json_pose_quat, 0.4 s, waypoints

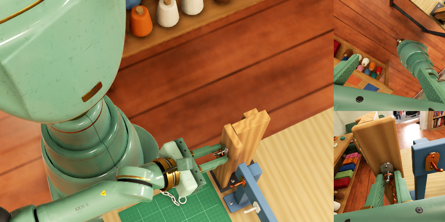R 456 84 230, 32 88 -35, 94 -35 -1, 20. L 291 422 422, 0 0 -100, 0 -100 0, 110. Base. Camera 629 -251 1306, -28 28 -92, 72 69 -1
{"right": {"position": [0.456, 0.084, 0.230], "rotation": [0.330, -0.674, -0.467, -0.467], "gripper": 0.020}, "left": {"position": [0.291, 0.422, 0.422], "rotation": [0.000, 1.000, 0.000, 0.000], "gripper": 0.110}, "base": [0.000, 0.000, 0.000]}

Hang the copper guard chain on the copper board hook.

{"right": {"position": [0.456, 0.082, 0.231], "gripper": 0.000}}
